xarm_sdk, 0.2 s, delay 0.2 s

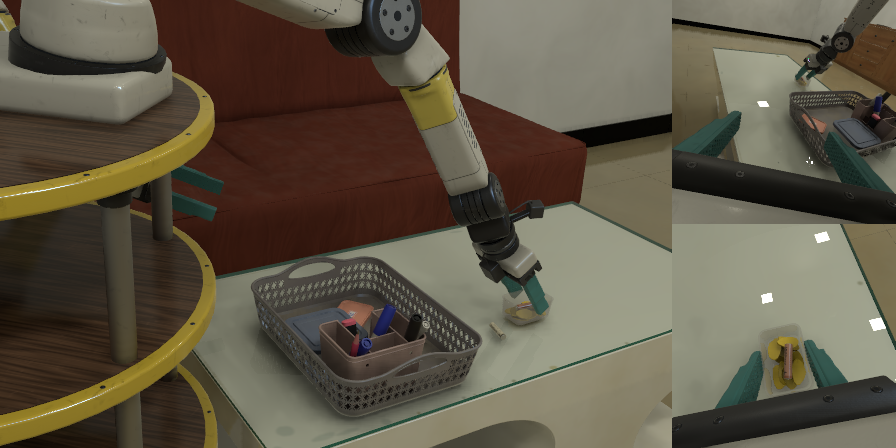R 584 -672 37, 41 -41 -82, -71 -70 0, 54. L 522 -105 171, 24 -91 -34, -97 -25 0, 110. Camera -765 -607 741, 89 19 -41, 23 -97 5
right.set_servo_cartesian([584.3, -671.7, 37.1, -179.8, -35.1, -45.4])
right.set_gripper_position(415)
left.set_servo_cartesian([521.7, -105.3, 170.6, -179.5, -70.2, -76.0])
left.set_gripper_position(846)

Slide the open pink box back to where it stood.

right.set_servo_cartesian([584.3, -671.3, 36.6, -179.8, -35.0, -45.3])
right.set_gripper_position(585)
left.set_servo_cartesian([521.6, -105.3, 170.6, -179.5, -70.2, -76.0])
